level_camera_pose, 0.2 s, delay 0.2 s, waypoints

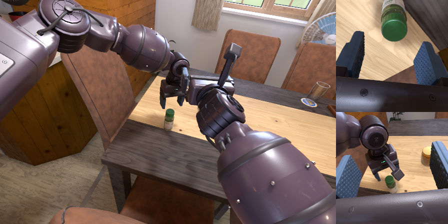R 120 223 408, 0 9 100, 100 0 0, 94. L 61 442 568, 0 100 -1, -94 0 -35, 68. Camera 587, 7 66 75, 99 -10 0
R530556352500509600600500500094 L515611392500600499406500465068

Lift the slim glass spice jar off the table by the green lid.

L515613392500600500407500463060
